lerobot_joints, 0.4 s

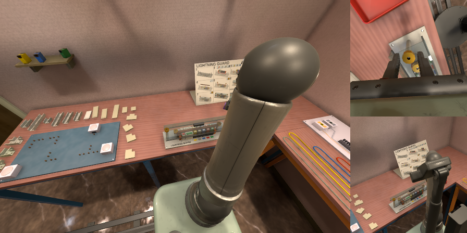R joints 19 13 -20 116 6 51 -112, 376 -257 116, 0 0 -100, -93 36 0, 35. Torso joints 474. Base. Head -12 49. Camera 9 134 632, 65 -13 -75, -20 -98 0
{"j1.pos": 19.3, "j2.pos": 13.3, "j3.pos": -20.3, "j4.pos": 116.5, "j5.pos": 5.6, "j6.pos": 51.0, "j7.pos": -111.7, "grip.pos": 31, "t1.pos": 473.6, "forward.pos": 0.0, "left.pos": 0.0, "turn_left.pos": 0.0, "pan.pos": -11.5, "tilt.pos": 48.7}

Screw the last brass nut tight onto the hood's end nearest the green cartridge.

{"j1.pos": 24.6, "j2.pos": 12.9, "j3.pos": -14.4, "j4.pos": 116.6, "j5.pos": 4.0, "j6.pos": 50.8, "j7.pos": -146.6, "grip.pos": 31, "t1.pos": 473.6, "forward.pos": 0.0, "left.pos": 0.0, "turn_left.pos": 0.0, "pan.pos": -11.5, "tilt.pos": 48.7}
